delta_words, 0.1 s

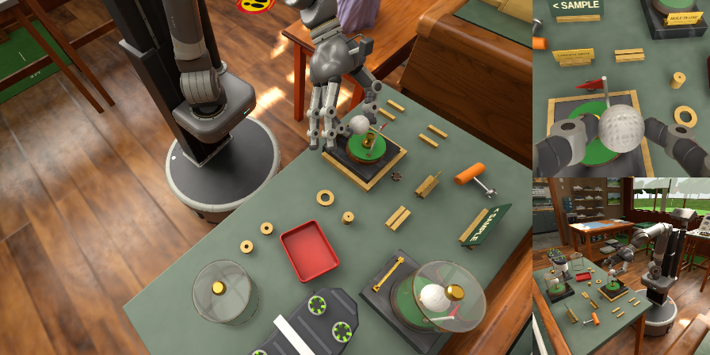R 154 506 402, 36 70 -62, -85 -3 -53, 37, tips 0 -32 176, 30 94 176, 0 29 178, -30 99 175. Base. Camera 1501, -7 88 48, 100 8 0

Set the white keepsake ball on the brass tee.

R right 26 down 3 away 6 tipaway 0 close 15t500509498i500500500m500485496r500501500 B500500500
